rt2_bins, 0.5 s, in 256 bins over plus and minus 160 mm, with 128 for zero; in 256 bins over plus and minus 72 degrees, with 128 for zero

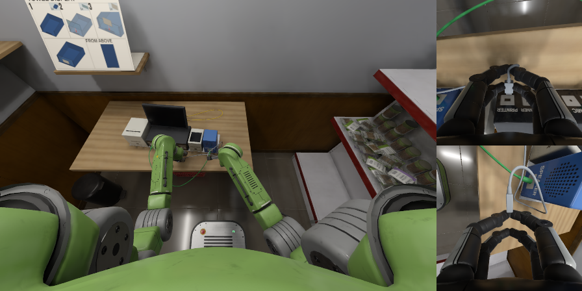R 476 -29 97, 43 7 -90, 89 13 44, 0, tips 19 -6 145, 18 8 146, -18 5 145, -18 -4 145. L 504 228 39, 25 -3 -97, 12 99 0, 0, tips 19 4 146, 18 -5 147, -18 -13 146, -18 13 146. Base. Camera 103 1 809, 53 0 -85, 0 -100 0

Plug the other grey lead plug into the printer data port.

0 137 171 128 131 111 198 255 128 128 128 128 128 128 128 128 128 128 128 128 128 128 128 128 128 128 255 128 128 128 128 128 128 128 128 128 128 128 128 128 128 128
